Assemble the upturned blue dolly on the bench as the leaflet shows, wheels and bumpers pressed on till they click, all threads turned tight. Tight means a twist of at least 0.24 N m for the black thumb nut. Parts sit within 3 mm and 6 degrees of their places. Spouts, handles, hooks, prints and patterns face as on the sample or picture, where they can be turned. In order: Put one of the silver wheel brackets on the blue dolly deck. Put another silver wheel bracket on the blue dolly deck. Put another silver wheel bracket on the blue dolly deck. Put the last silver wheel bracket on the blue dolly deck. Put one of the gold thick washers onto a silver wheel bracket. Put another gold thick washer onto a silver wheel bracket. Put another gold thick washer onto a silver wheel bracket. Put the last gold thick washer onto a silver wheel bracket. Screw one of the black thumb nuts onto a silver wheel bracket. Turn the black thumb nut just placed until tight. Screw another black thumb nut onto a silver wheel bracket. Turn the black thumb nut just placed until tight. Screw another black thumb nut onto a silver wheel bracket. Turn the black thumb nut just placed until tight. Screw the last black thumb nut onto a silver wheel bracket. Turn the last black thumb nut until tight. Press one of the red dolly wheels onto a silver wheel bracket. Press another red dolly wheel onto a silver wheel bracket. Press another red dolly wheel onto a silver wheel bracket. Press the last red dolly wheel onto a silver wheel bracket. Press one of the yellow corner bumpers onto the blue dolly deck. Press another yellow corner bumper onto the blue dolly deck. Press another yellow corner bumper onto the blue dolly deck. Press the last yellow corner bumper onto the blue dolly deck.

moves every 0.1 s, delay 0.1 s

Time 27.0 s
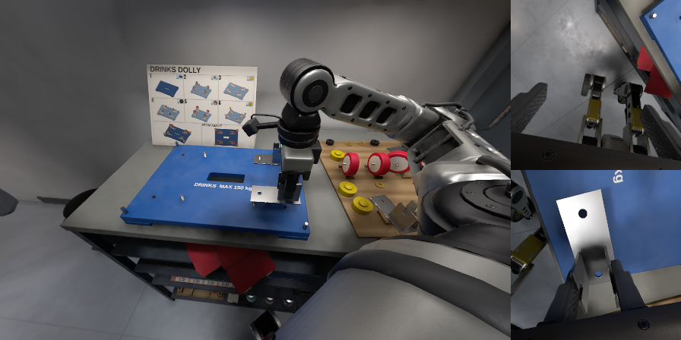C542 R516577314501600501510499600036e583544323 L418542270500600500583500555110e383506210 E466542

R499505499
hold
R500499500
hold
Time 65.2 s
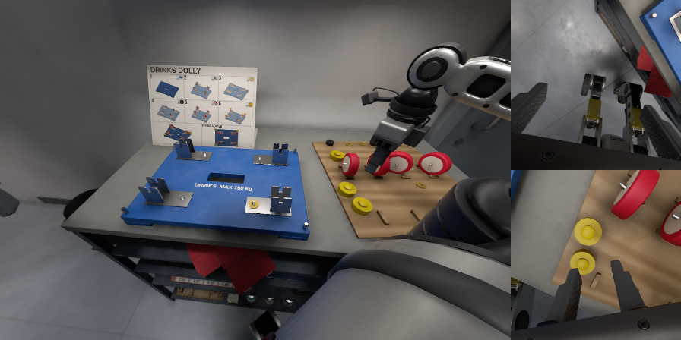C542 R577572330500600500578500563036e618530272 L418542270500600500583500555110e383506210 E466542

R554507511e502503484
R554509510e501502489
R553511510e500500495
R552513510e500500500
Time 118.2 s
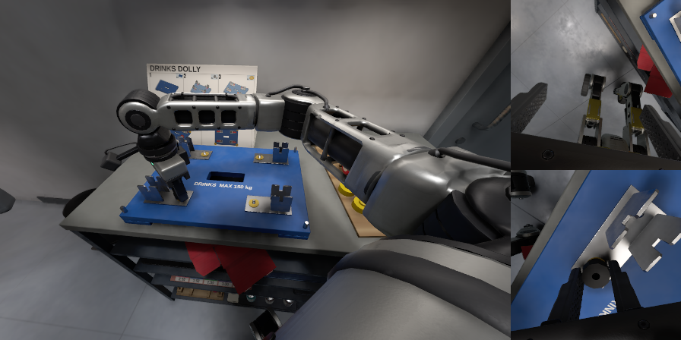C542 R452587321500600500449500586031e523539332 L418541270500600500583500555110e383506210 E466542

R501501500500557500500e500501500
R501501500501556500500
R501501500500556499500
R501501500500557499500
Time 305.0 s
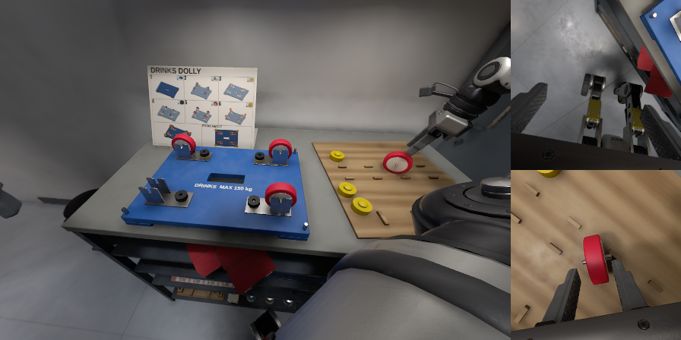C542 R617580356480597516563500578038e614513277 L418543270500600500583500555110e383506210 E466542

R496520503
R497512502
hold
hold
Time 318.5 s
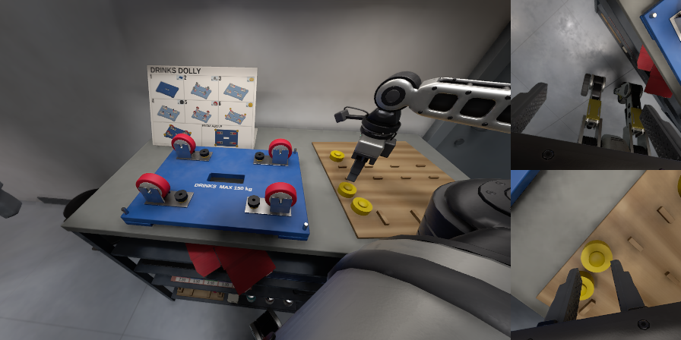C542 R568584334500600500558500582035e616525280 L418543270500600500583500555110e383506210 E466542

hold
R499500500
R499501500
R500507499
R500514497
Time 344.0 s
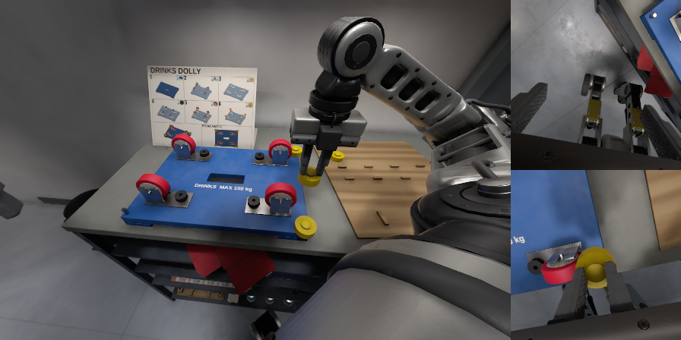C542 R528564316500600500599500489022e592540318 L418543270500600500583500555110e383507210 E466542

R479496498e479496517
R475495498e473497519
R462494498e458495525
R449494497e446491528
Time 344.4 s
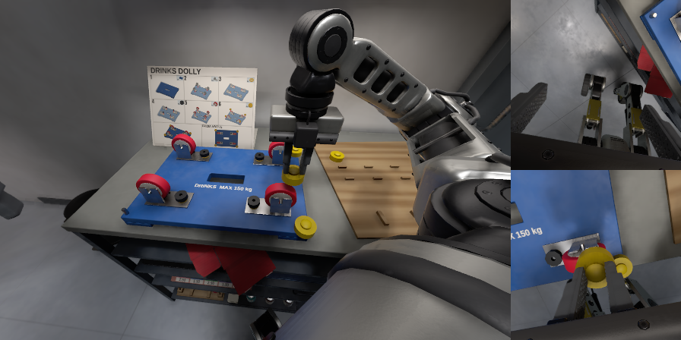C542 R518562316500600500599499490022e584539324 L418543270500600500583500555110e383506210 E466542

R443493496e444481524
R443494496e448474516 Le499500500
R443495496e452470510
R443497497e452468504
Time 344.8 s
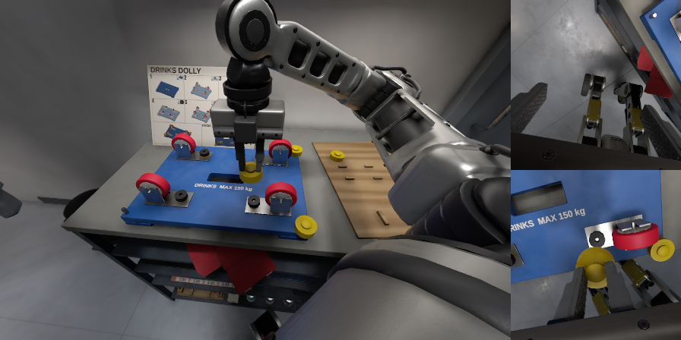C542 R491559314501600500599499490022e556529335 L418543270500600500583500555110e383507210 E466542

R442497497e452471500
R442497497e449481497
R442498496e448489494
R443500496e448496491
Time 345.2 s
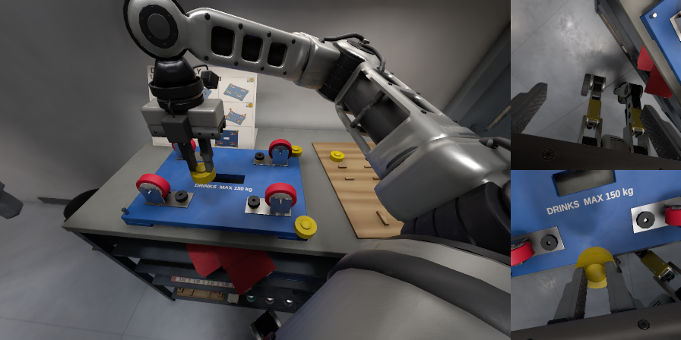C542 R467558313501600500599499490022e534519333 L418543270500600500583500555110e383507210 E466542

R442501497e449498487
R442502497
R442503496
R445506496
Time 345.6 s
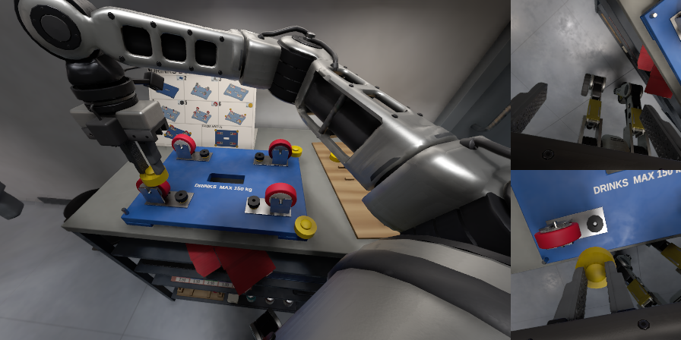C542 R446559312501600500599499490022e517518329 L418543270500600500583500555110e383507210 E466542

R451516497
R462527498
R479540499
R493546500
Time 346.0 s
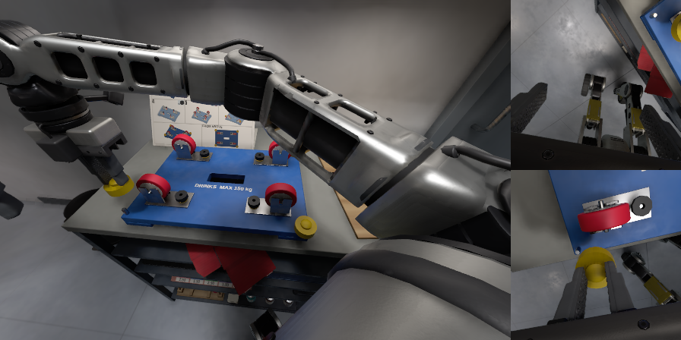C542 R427569311501600500599499490022e498523318 L418543270500600500583500555110e383507210 E466542

R500539500e504520505
R501526500e502511503
R500512500
R500504500
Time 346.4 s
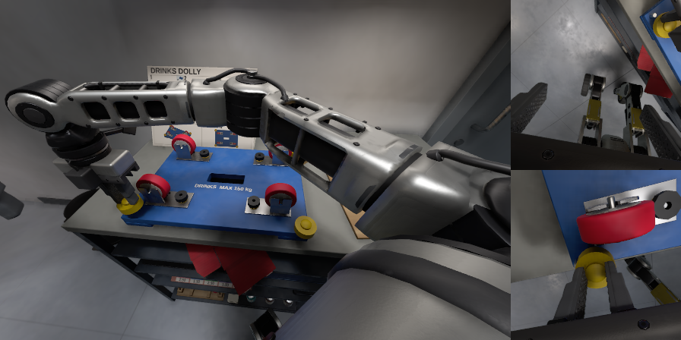C542 R427581311500600500599500490022e498529319 L418543270500600500583500555110e383507210 E466542

hold
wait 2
R498500500
R495500500
R494499500
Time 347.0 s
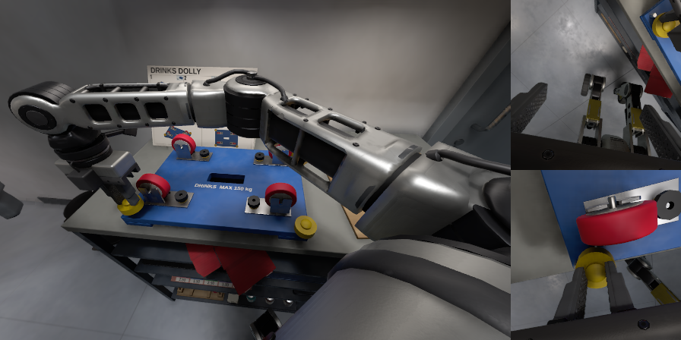C542 R426581311500600500599500490022e498529319 L418543270500600500583500555110e383507210 E466542

R494499500
R495499500
R495500500
R495500500
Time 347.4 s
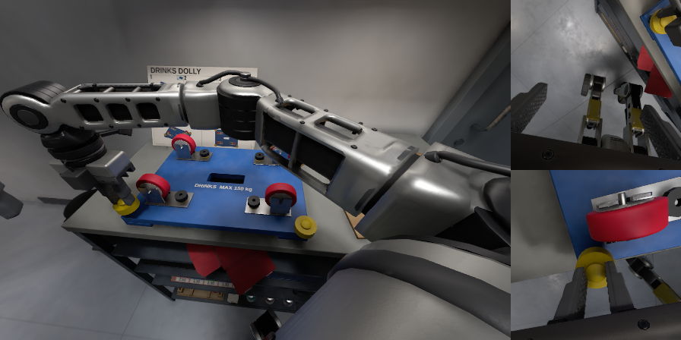C542 R424581311500600499599500490022e495529317 L418543270500600500583500555110e383507210 E466542

R494500500
R494500500
R495500500
R495500500
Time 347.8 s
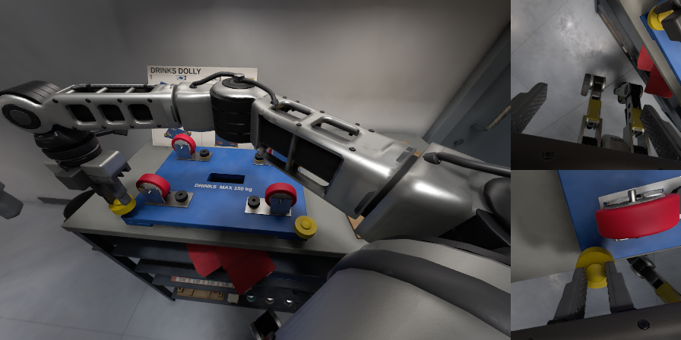C542 R422581311500600500599500490022e493529315 L418543270500600500583500555110e383507210 E466542

R495500500
R497502500
R499504500
R500506500
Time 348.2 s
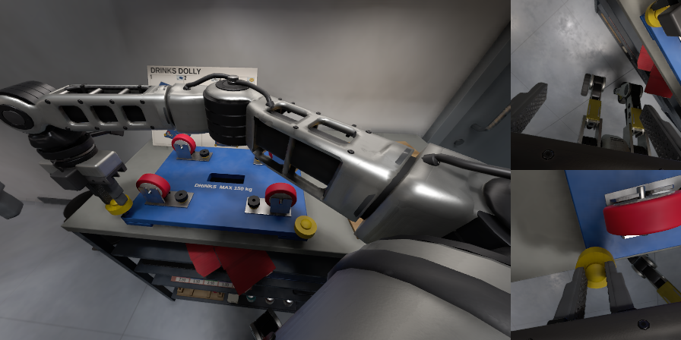C542 R420581311500600500599500490022e492530314 L418543270500600500583500555110e383507210 E466542

R500506500
R500505500
R500505500
R500505500
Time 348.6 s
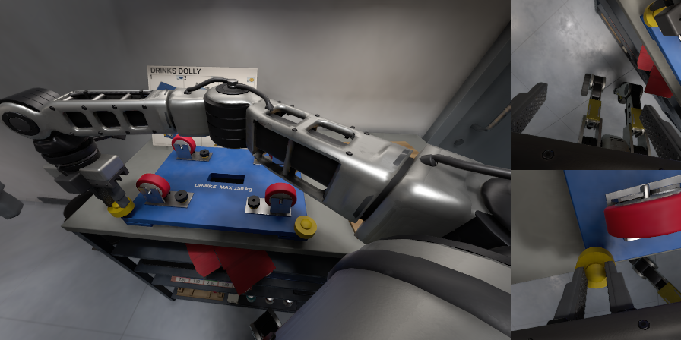C542 R420584311500600500599500490022e492531314 L418543270500600500583500555110e383507210 E466542

R500505500
R500505500
R500505500
R500505500
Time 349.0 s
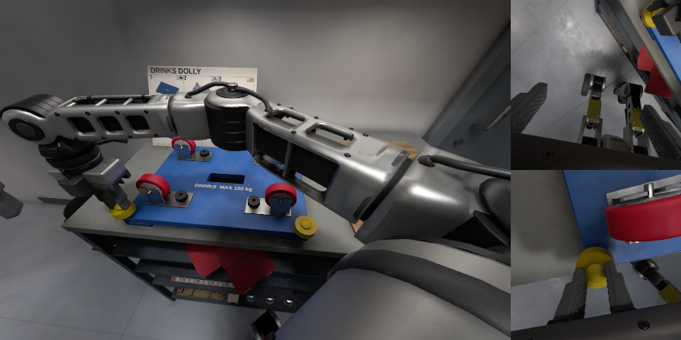C542 R420586311500600500599500490022e492532314 L418543270500600500583500555110e383507210 E466542

R500505500
R500505500
R500505500
R500507500
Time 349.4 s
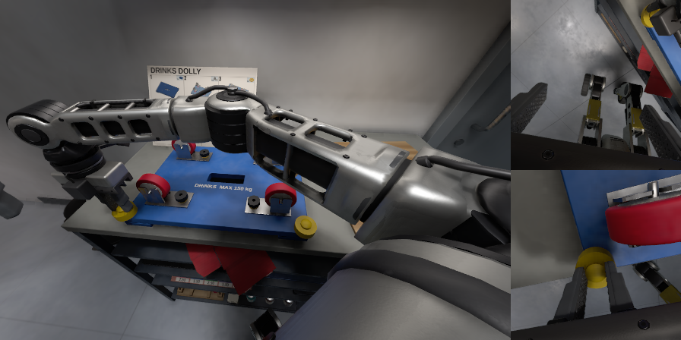C542 R420588311500600500599500490022e492533314 L418543270500600500583500555110e383507210 E466542

R500509500
R500511500
R500514500
R500516500
R500518500
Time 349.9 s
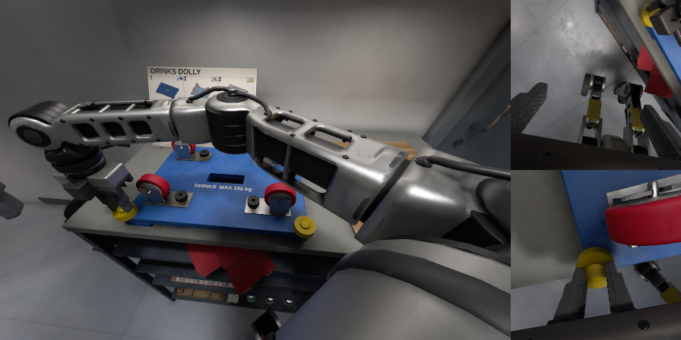C542 R419588311500600500599500490022e491534314 L418543270500600500583500555110e382507210 E466542

R500519500
R500521500
R500523500
R499502501
hold
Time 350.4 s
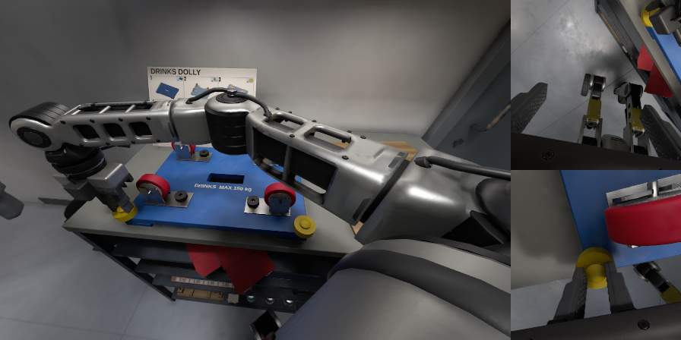C542 R419588311500600500599500490022e491534314 L418543270500600500583500555110e382507210 E466542

L499500501
hold
hold
hold
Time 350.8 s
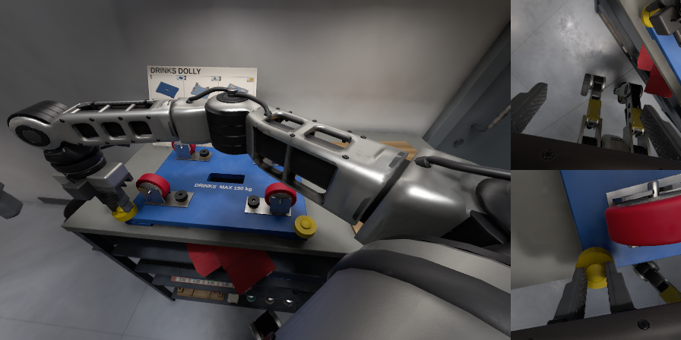C542 R420588311500600500599500490022e491534314 L418543270500600500583500555110e382507210 E466542

R500500500
R500499500
hold
hold
R500498500500500500513
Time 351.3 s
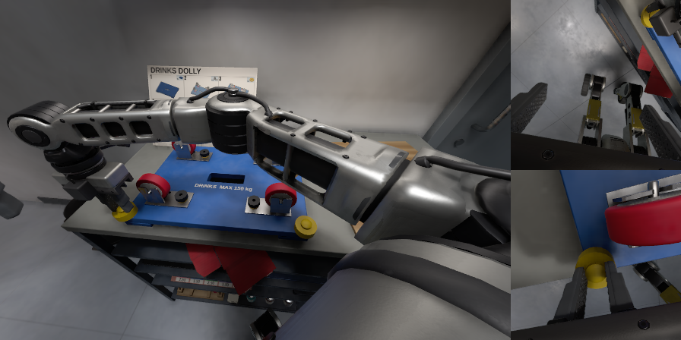C542 R420588311500600500599500490022e492534314 L418543270500600500583500555110e383507210 E466542

hold
hold
R500501500
R500494500
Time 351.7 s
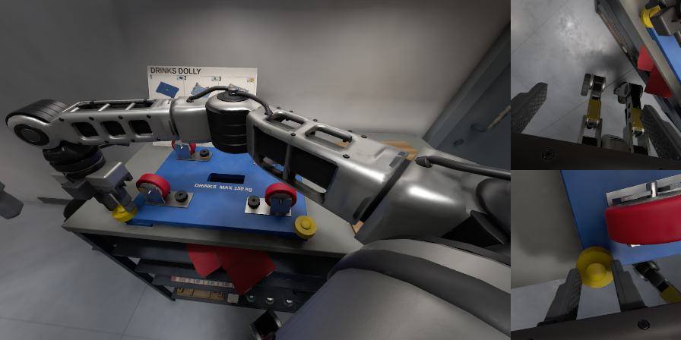C542 R420588311500600500599500490035e492533314 L418543270500600500583500555110e383507210 E466542

R500482500
R507470501
R518465501
R532469503e528484523
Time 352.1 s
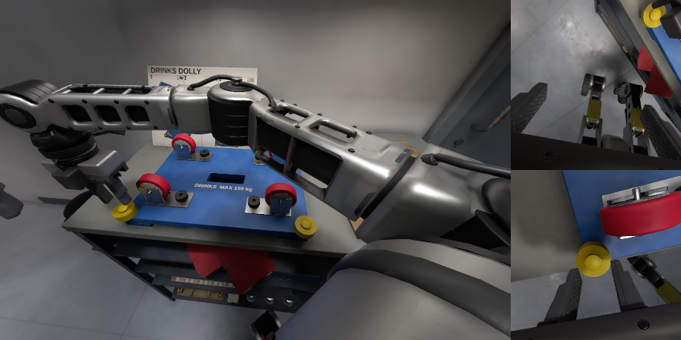C542 R423577311500600500599500490035e495528317 L418543270500600500583500555110e383507210 E466542

R545479504e539489529
R553488506e546496530
R555492507e551497527
R555494508
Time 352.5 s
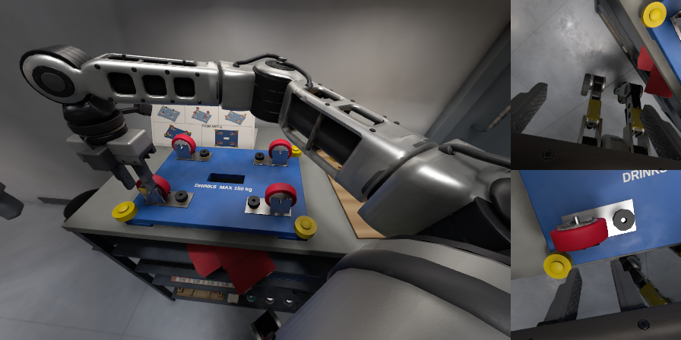C542 R441570313500600500599500490035e508526326 L418543270500600500583500555110e383507210 E466542

R555496509
R555497511
R555498512
R554498513
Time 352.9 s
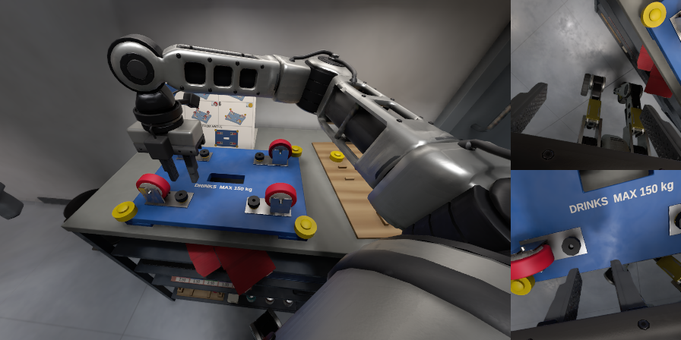C542 R464568317499600500599501490035e530526334 L418543270500600500583500555110e383507210 E466542

R554499514
R554500516
R553500517
R552500518e555501488
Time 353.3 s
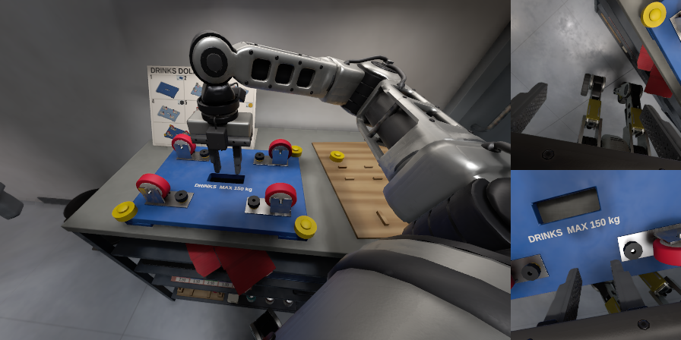C542 R490567324500600500599500490035e560528334 L418543270500600500583500555110e383507210 E466542

R552501520
R551501521
R550502522
R550502524
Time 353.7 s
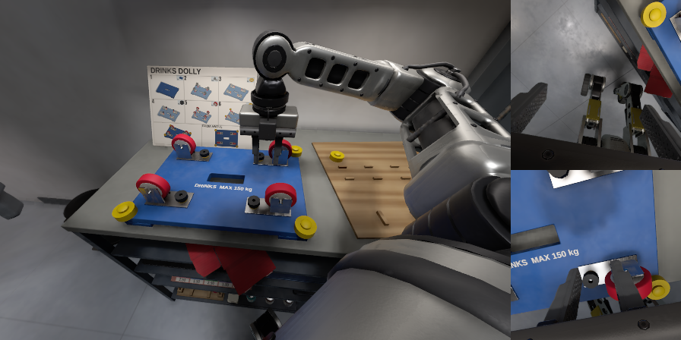C542 R512568333500600500599500490035e582530325 L418543270500600500583500555110e383507210 E466542

R549503525
R549504526
R548504527
R547505528
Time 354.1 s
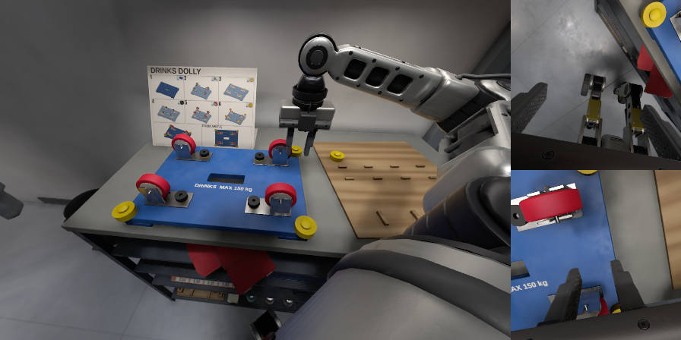C542 R533569343500600500599500490035e597532314 L418543270500600500583500555110e383507210 E466542

R546506529
R545507531
R545508532
R544510532
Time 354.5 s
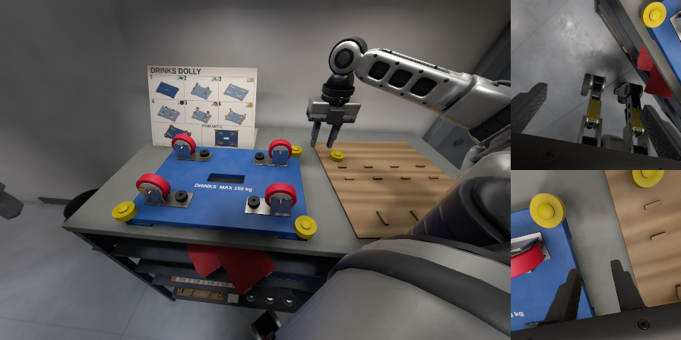C542 R553572356500600499599500490035e603532307 L418543270500600500583500555110e383507210 E466542

R543512532
R540515533
R537519532
R530521526
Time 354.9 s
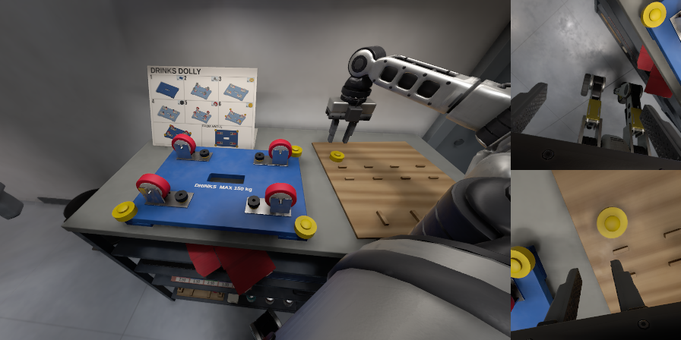C542 R570579370500600499599500490035e603533307 L418543270500600500583500555110e383507210 E466542

R519522517
R509517509
R503508504
hold
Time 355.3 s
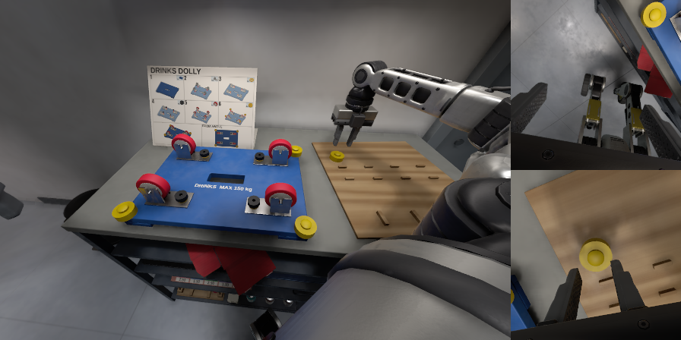C542 R576585375500600499599500490035e602533308 L418543270500600500583500555110e383507210 E466542

hold
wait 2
R499511500
R499521500
R499524500
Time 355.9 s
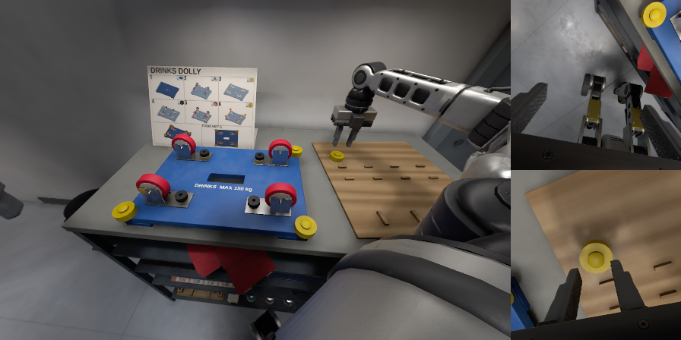C542 R576587375500600500599500490035e602533308 L418543270500600500583500555110e383507210 E466542

R499520500
R499512500
hold
hold
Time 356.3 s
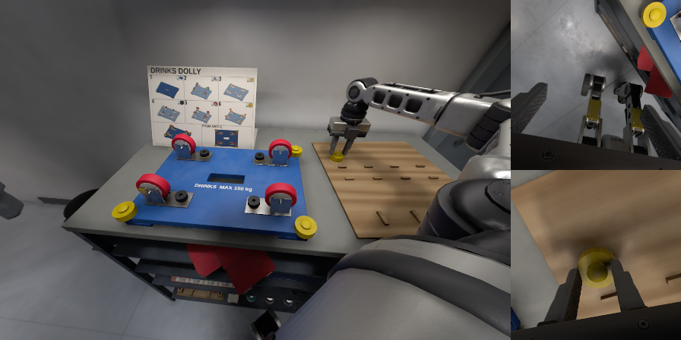C542 R575595375500600500599500490035e602534308 L418543270500600500583500555110e383507210 E466542

R500500500500500500465
hold
hold
hold
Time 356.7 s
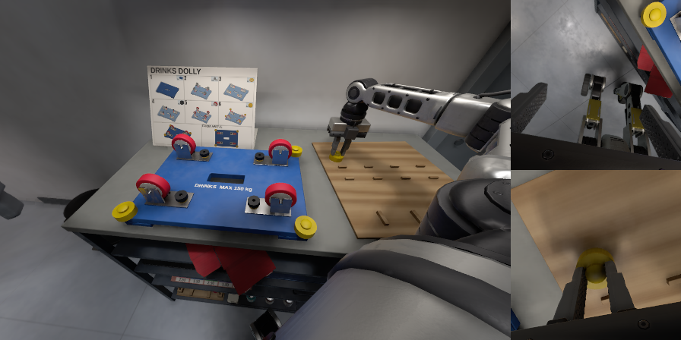C542 R575595375500600500599500490023e602534308 L418543270500600500583500555110e383507210 E466542

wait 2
R500491500
R500481500
R500470500
R500465499
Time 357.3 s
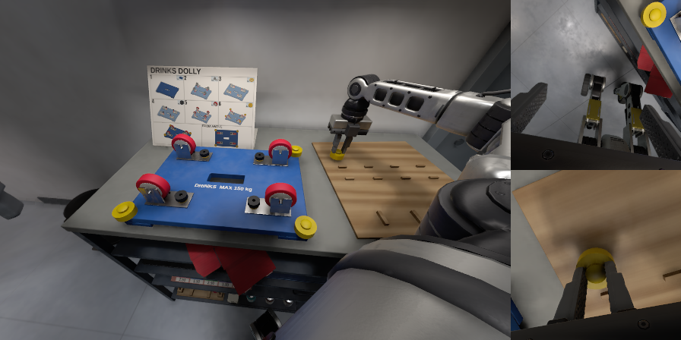C542 R575590375500600500599500490022e602534308 L418543270500600500583500555110e383507210 E466542

R500466500
R501472500
R500484500
hold
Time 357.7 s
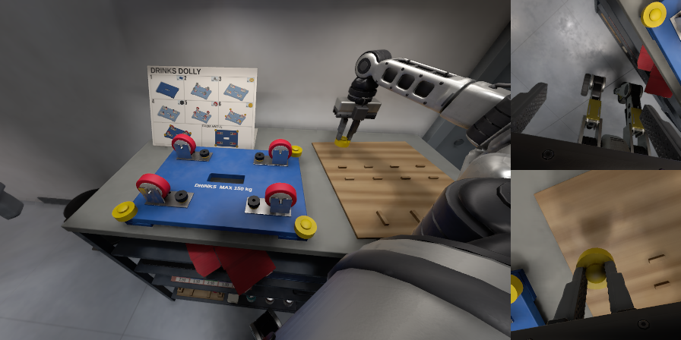C542 R576577375500600500599500490022e602533308 L418543270500600500583500555110e383507210 E466542

hold
hold
B500500503
B500500513
B500500528
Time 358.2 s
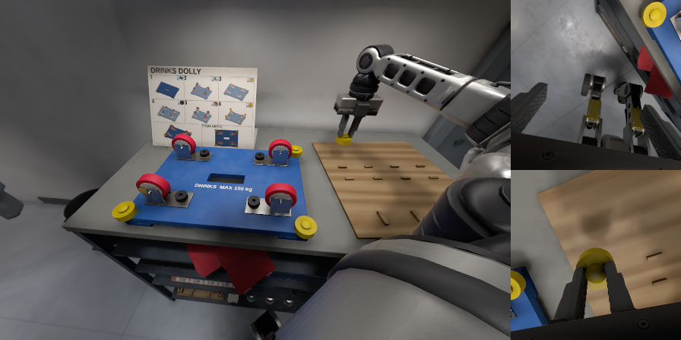C542 R575576375500600500599500490022e602533308 L418543270500600500583500555110e383507210 E466542

R499499501 B500500542
R498499501 L499500499 B500500554
L499500499 B500500564
R499500500 B500500571
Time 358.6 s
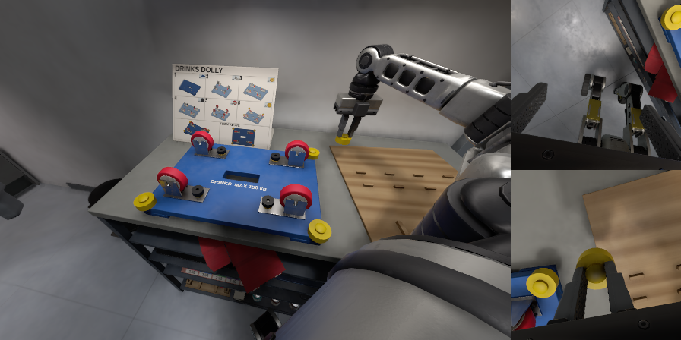C542 R575576375500600500599500490022e601533309 L418543270500600500583500555110e383507209 E466542

B500500574
B500500574
B500500571
B500500565
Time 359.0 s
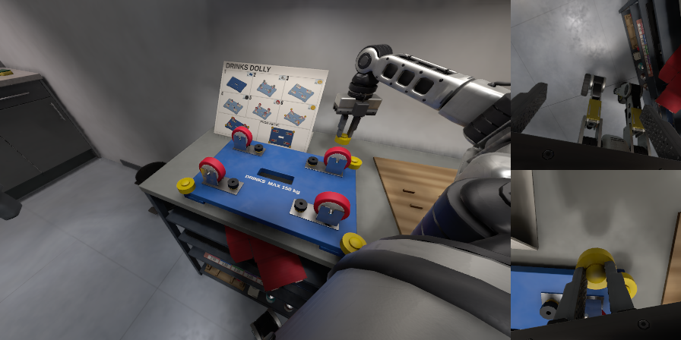C542 R575576375500600500599500490022e601533309 L418543269500600500583500555110e383507209 E466542

B500500556
B500500545
R501500500 B500500532
B500500518
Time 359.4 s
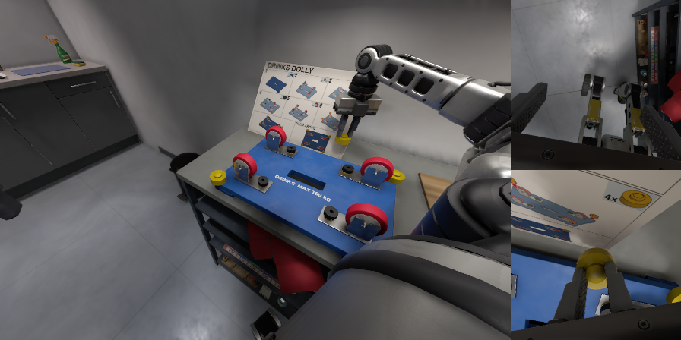C542 R575576375500600500599500490022e601533309 L418543270500600500583500555110e383507209 E466542

R502500499 L501500501
hold
hold
hold
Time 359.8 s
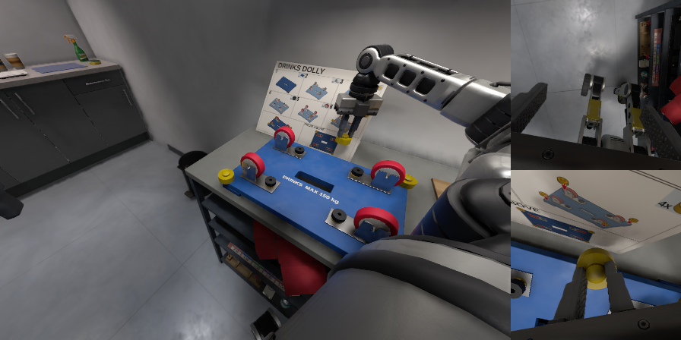C542 R575576375500600500599500490022e602533308 L418543270500600500583500555110e382507210 E466542

hold
R497490501500501500500
R492482504500503500500
R478482511500507500500
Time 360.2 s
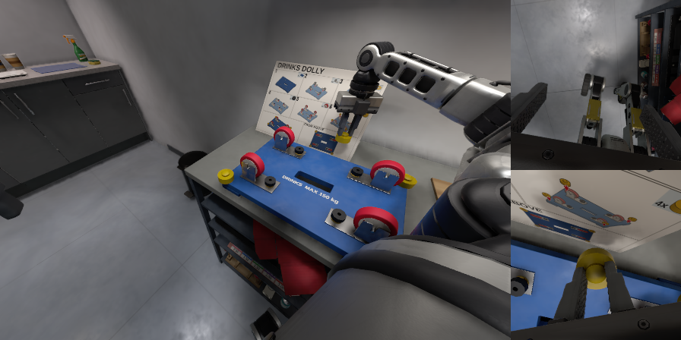C542 R574573375500600500599500488022e600533310 L418543270500600500583500555110e383507210 E466542

R465488518500511500500
R458493521500513500500
R456497522500513500500
R455501523500513500500
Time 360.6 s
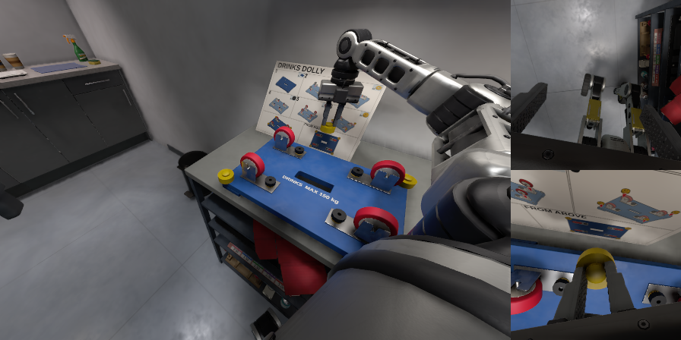C542 R558569384500600499596500471022e588533321 L418543270500600500583500555110e383507210 E466542

R455504523501513500500
R455507522501513500500
R457511521500512500500
R462517520500512500500e460500515
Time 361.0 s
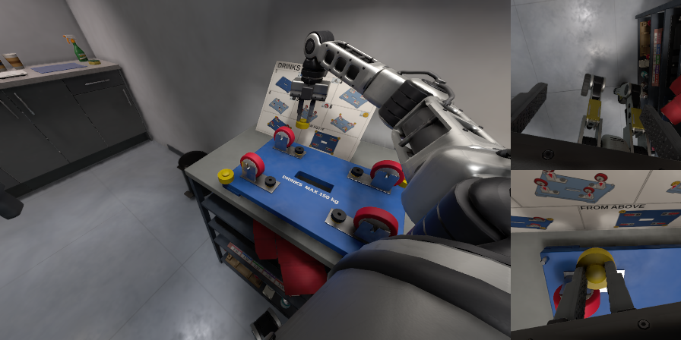C542 R539572393500600499588500453022e570534331 L418543270500600500583500555110e383507210 E466542

R468521517501511500500e466501511
R480520511501508500500
R490517505501505500500
R497510501
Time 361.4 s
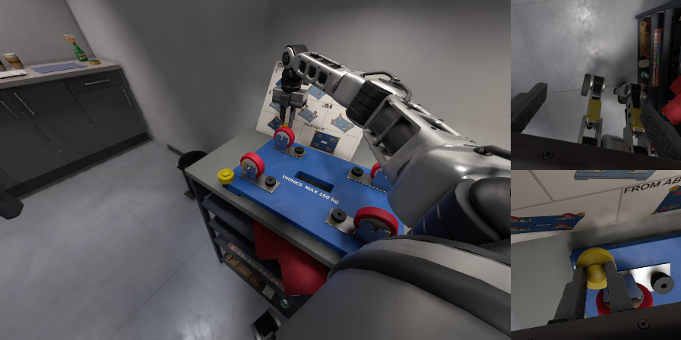C542 R529580398500600500582500442022e560535334 L418543270500600500583500555110e383507210 E466542

R500504500500501500500
hold
hold
R500499500
R498499501
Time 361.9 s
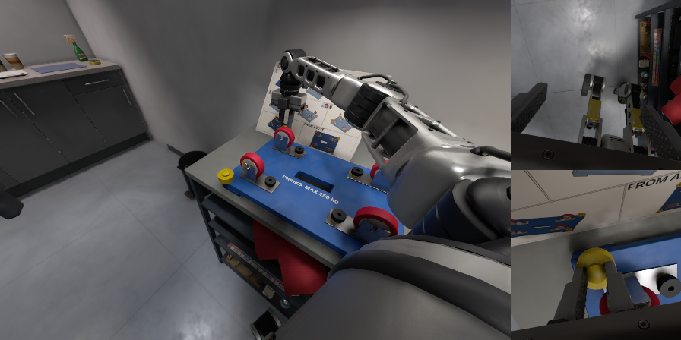C542 R529581398500600500581500441022e560536334 L418543270500600500583500555110e383507210 E466542

R496500502
R494500502
R494499502
R495499502
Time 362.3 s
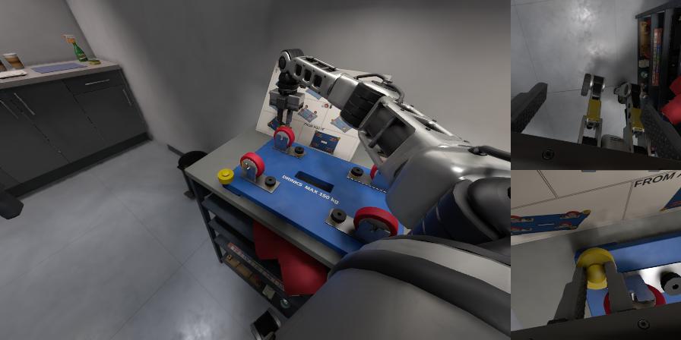C542 R527581399500600500581500442022e558535334 L418543270500600500583500555110e383507210 E466542

R495500502
R495500502
R495500502
R495500502
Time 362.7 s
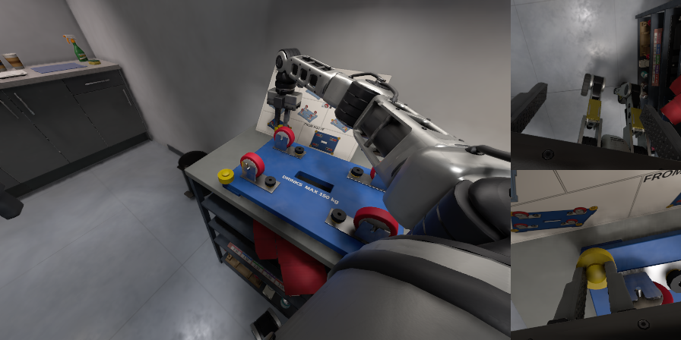C542 R525581400500600500581500441022e555535335 L418543270500600500583500555110e383507210 E466542

R495500502
R495500502
R496500502
R497502501
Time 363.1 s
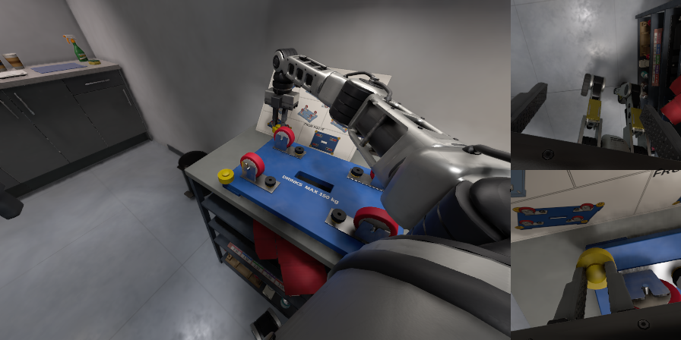C542 R523581401500600500581500442022e551534335 L418543270500600500583500555110e383507210 E466542

R499504500
R500505500
R500505500
R500505500
